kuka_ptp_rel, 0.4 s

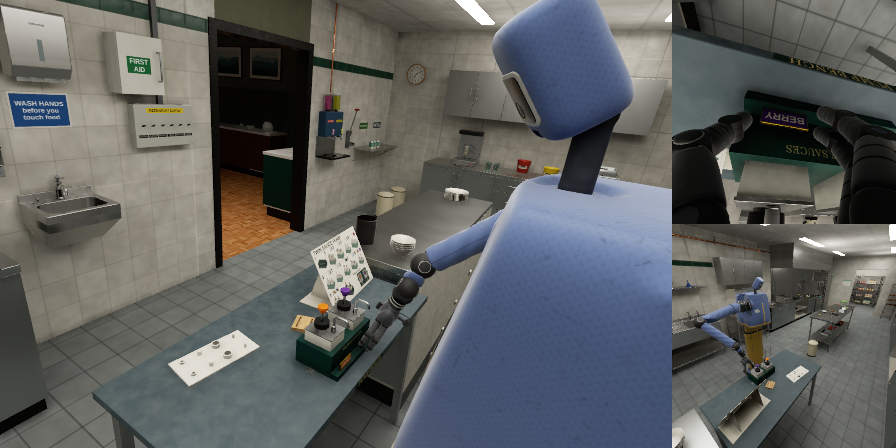R joints 77 75 -117 114 -28 -22 3, 625 -463 61, 39 16 -91, -37 93 0, 85, tips 0 -54 177, 15 53 178, -15 53 178. Torso joints 906. Base. Camera -23 534 921, 62 -71 -34, -73 -68 8

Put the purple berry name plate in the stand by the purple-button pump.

PTP_REL {A1 4.34, A2 4.99, A3 2.98, A4 5.55, A5 -13.07, A6 1.10, A7 4.22}
GRIP(84.8)
